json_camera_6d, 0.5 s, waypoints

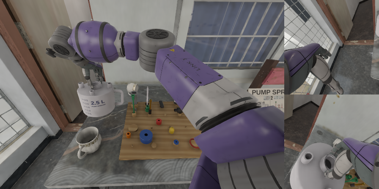R -240 -56 503, 0 86 51, 20 -50 84, 46, tips 15 16 124, 24 78 126, 6 76 125, -10 43 56. L -413 67 90, 0 86 51, 74 34 -58, 96, tips 15 12 123, 21 -106 124, 4 -106 125, -13 -107 122. Base. Head -48 31. Camera 442, 0 -86 -51
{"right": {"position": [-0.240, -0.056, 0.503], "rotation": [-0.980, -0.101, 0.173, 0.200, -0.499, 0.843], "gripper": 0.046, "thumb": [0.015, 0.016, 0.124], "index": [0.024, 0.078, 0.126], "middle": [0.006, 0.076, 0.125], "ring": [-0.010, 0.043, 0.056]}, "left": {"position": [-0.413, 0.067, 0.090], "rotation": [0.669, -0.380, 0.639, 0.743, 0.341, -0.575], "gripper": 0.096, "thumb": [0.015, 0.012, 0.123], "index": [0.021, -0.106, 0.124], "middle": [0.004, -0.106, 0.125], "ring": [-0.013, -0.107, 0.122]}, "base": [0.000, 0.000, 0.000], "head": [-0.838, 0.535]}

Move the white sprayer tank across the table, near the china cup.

{"right": {"position": [-0.240, -0.013, 0.528], "rotation": [-0.980, -0.101, 0.171, 0.199, -0.499, 0.844], "gripper": 0.031, "thumb": [0.016, 0.036, 0.120], "index": [0.023, 0.067, 0.123], "middle": [0.006, 0.066, 0.122], "ring": [-0.010, 0.044, 0.056]}, "left": {"position": [-0.412, 0.066, 0.090], "rotation": [0.669, -0.380, 0.639, 0.743, 0.341, -0.575], "gripper": 0.096, "thumb": [0.015, 0.012, 0.123], "index": [0.021, -0.106, 0.124], "middle": [0.004, -0.106, 0.125], "ring": [-0.013, -0.107, 0.122]}, "base": [0.000, 0.000, 0.000], "head": [-0.836, 0.535]}
